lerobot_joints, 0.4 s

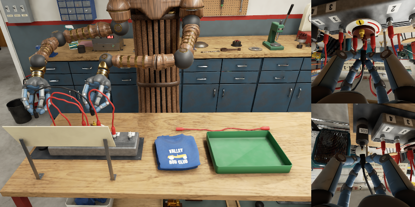R joints 94 82 -94 106 76 -37 -39, 741 -600 213, 76 13 -63, 32 78 54, 18, tips 0 -26 179, 25 0 179, 8 12 175, -15 -7 177. L joints -6 79 -90 92 22 -87 42, 747 -308 229, 82 -16 -56, -24 78 -58, 18, tips 0 25 178, 25 0 179, 8 -12 175, -13 7 176. Torso joints 357. Base. Camera 1666 49 787, -86 -4 -51, -3 100 -3
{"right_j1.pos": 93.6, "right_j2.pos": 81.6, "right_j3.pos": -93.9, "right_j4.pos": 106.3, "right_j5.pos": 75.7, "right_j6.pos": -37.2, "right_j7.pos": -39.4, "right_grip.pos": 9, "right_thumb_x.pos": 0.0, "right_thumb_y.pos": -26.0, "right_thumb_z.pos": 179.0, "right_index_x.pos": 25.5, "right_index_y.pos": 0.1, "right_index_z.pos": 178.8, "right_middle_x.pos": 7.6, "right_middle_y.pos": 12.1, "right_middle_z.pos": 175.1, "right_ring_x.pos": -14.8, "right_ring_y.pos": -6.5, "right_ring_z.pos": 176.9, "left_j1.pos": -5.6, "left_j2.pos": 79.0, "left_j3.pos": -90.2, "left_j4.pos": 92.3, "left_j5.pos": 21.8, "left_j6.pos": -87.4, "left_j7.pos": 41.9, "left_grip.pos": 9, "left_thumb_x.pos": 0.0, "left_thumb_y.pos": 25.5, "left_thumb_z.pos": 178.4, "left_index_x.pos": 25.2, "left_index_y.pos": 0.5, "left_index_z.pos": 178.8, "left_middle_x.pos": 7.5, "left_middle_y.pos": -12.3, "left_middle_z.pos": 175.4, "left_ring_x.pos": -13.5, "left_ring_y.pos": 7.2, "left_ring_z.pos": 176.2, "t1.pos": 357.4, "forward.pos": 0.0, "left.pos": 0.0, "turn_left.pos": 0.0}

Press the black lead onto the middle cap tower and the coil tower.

{"right_j1.pos": 89.7, "right_j2.pos": 80.6, "right_j3.pos": -93.6, "right_j4.pos": 102.4, "right_j5.pos": 74.2, "right_j6.pos": -35.9, "right_j7.pos": -37.7, "right_grip.pos": 2, "right_thumb_x.pos": 0.0, "right_thumb_y.pos": -26.1, "right_thumb_z.pos": 179.1, "right_index_x.pos": 25.8, "right_index_y.pos": 0.1, "right_index_z.pos": 178.9, "right_middle_x.pos": -1.6, "right_middle_y.pos": 0.1, "right_middle_z.pos": 167.9, "right_ring_x.pos": -0.2, "right_ring_y.pos": 2.3, "right_ring_z.pos": 168.2, "left_j1.pos": -6.0, "left_j2.pos": 78.6, "left_j3.pos": -90.2, "left_j4.pos": 87.7, "left_j5.pos": 20.0, "left_j6.pos": -83.4, "left_j7.pos": 41.7, "left_grip.pos": 2, "left_thumb_x.pos": 0.0, "left_thumb_y.pos": 25.6, "left_thumb_z.pos": 178.5, "left_index_x.pos": 25.5, "left_index_y.pos": 0.4, "left_index_z.pos": 178.9, "left_middle_x.pos": -2.6, "left_middle_y.pos": 0.8, "left_middle_z.pos": 167.3, "left_ring_x.pos": 0.5, "left_ring_y.pos": -2.4, "left_ring_z.pos": 168.0, "t1.pos": 357.5, "forward.pos": 0.0, "left.pos": 0.0, "turn_left.pos": 0.0}
